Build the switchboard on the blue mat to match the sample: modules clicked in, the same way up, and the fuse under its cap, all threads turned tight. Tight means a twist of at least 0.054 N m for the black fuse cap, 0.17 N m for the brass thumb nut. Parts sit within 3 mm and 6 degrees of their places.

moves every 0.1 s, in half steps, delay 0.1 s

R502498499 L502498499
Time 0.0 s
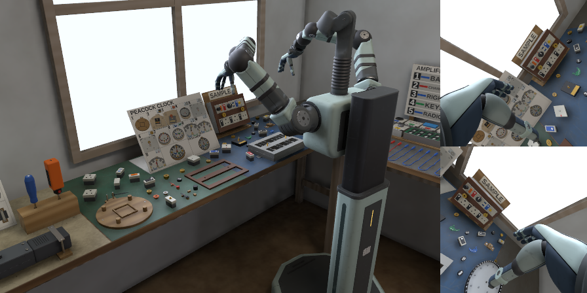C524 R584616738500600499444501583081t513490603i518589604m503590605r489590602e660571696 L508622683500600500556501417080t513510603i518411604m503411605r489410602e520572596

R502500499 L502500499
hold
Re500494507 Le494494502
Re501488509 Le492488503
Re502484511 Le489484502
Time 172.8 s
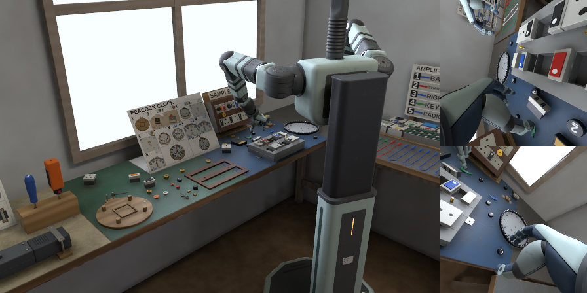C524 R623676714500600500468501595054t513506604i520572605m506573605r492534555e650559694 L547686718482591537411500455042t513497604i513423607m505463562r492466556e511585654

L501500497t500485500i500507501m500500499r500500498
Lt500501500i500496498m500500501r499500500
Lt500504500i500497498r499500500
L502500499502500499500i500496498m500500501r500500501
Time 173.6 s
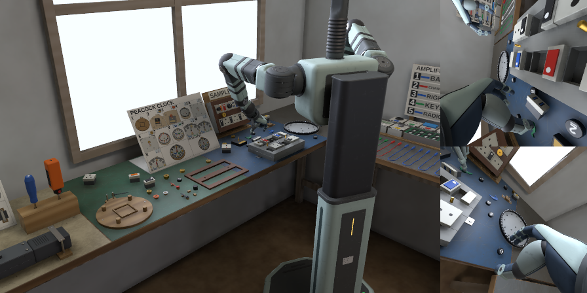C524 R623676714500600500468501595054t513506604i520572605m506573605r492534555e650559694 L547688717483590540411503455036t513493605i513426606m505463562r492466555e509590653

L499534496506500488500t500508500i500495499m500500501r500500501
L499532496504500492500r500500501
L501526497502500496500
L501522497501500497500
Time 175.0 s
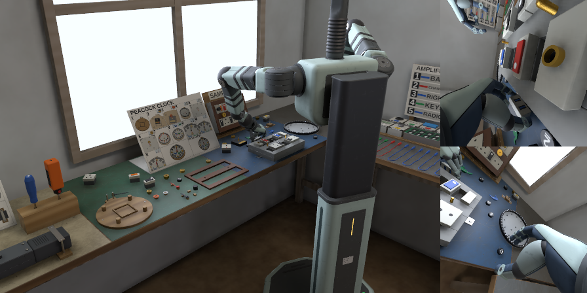C524 R623676714500600500468501595054t513506604i520572605m506573605r492534555e650559694 L547698717489590543411511455028t513489605i513433605m505463563r492466555e509600653

hold
Lt501492499i501513498m500500498r500500498
Lt501483497i502519496m500500497
Lt501481496i502519496r500500497
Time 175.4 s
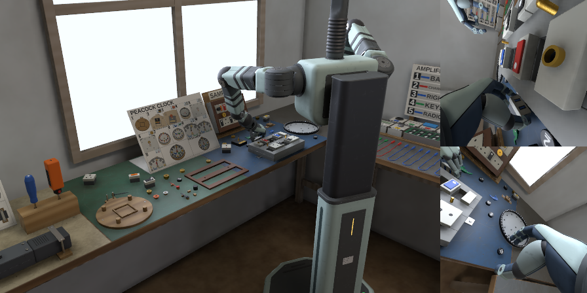C524 R623676714500600500468501595054t513506604i520572605m506573605r492534555e650559694 L547698717489590543411511455026t513488605i513436605m505463561r492466554e509600653

Lt501479496i502520496m500500497
L501496497r500500498
L501490497m500500497r500500498
L501478497r500500498
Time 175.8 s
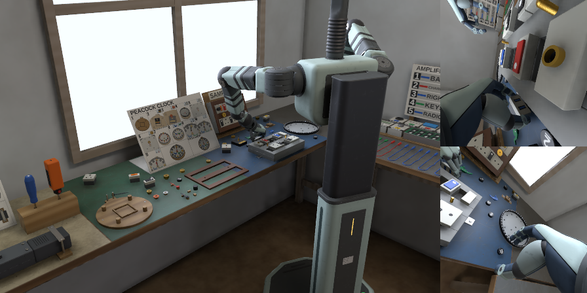C524 R623676714500600500468501595054t513506604i520572605m506573605r492534555e650559694 L547698717489590543411511455026t512488604i513436605m505463558r492466552e509599652

L502462499
L500444500m500500498r500500498
L499434498
L501438497e486454487
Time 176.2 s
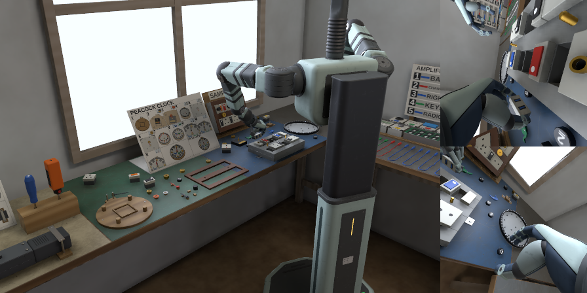C524 R623676714500600500468501595054t513506604i520572605m506573605r492534555e650559694 L547689717489589543411512455026t512488604i513436605m505463556r492466549e507590651

L501456497m500500498r500499499
L501472497
R502498499
Lt502479496m500499499r500499499
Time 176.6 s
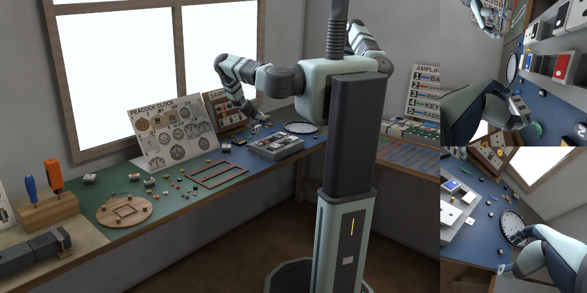C524 R623676714500600500468501595054t513506604i520572605m506573605r492534555e650559694 L547681717489589543411511455026t512488604i513436605m505463553r492465548e505585650

hold
hold
L501486497
L498474494498498497500
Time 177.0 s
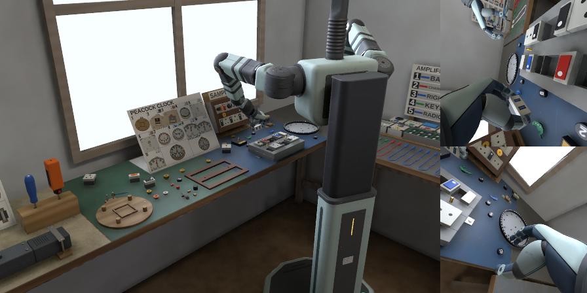C524 R623676714500600500468501595054t513506604i520572605m506573605r492534555e650559694 L547679717490590543412512455026t512488604i513436605m505462553r492464547e505585649

L492468481491496487500
L486470466482494478500
L478480454474490469500
L474492445467486462500
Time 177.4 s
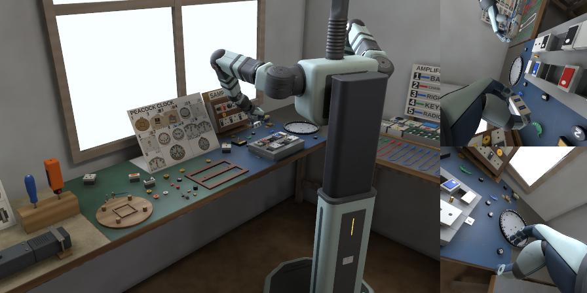C524 R624676714500600500468501595054t513506604i520572605m506573605r492534555e650559694 L545675710501595532416518449026t512488604i513436605m505462553r492464547e500581644

L472498439464484459500
L472500439462486458500
L472502439461486461500
L472502439458486464500
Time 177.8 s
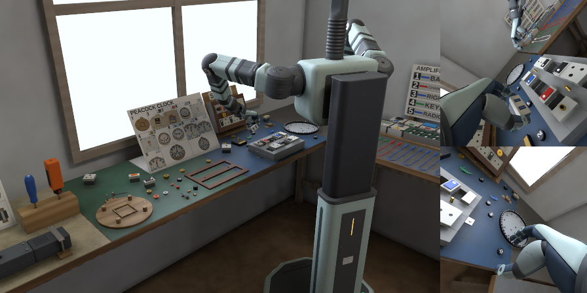C524 R623676714500600500468501595054t513506604i520572605m506573605r492534555e650559694 L539675697528596507429526434026t512488604i513436605m505462553r492464547e492584634

L474502438456486465500
L475502439456488465500
L475504439456488467500
L474504441456488467500
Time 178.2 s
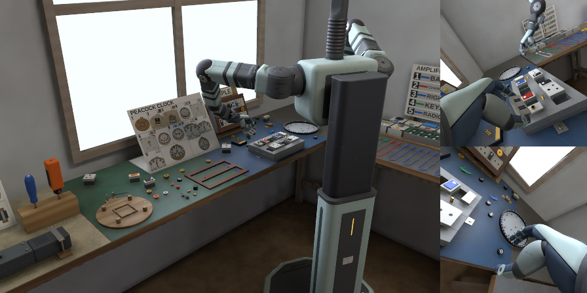C524 R623676714500600500468501595054t513506604i520572605m506573605r492534555e650559694 L534675683552583482442519420026t512488604i513436605m505462553r492464547e487589626

L475506439455490470500
L477510443456492472500
L483520454465494478500
L489536466475496485500
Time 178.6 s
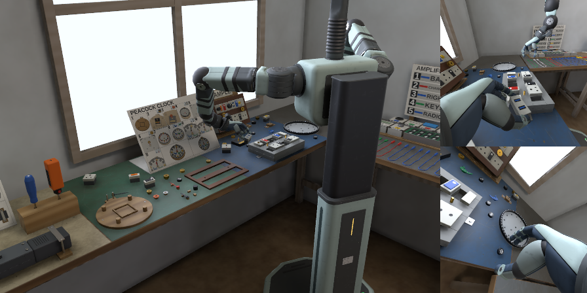C524 R623675714500600500468501595054t513506604i520572605m506573605r492534555e650559694 L530677671569562464451504413026t512488604i513436605m505462553r492464547e485596621

L496552483485498493500
L501562494
L503562498
L503554498
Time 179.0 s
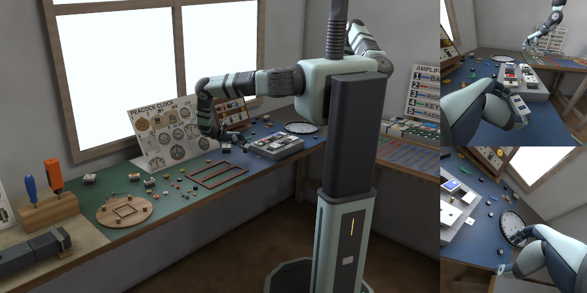C524 R623676714500600500468501595054t513506604i520572605m506573605r492534555e650559694 L529690669572557460451500413026t512488604i513436605m505462553r492464547e488607624

L503540498
L503528498
L502516499
L502506499
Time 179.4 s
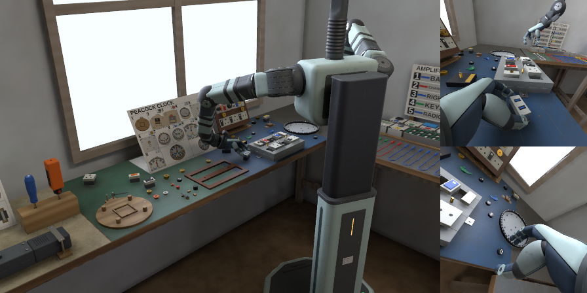C524 R623675714500600500468500595054t513506604i520572605m506573605r492534555e650559694 L529696669572557460451500413026t513488604i513436605m505462553r492464547e490614625

L502502499
L503502498
L503502498
hold
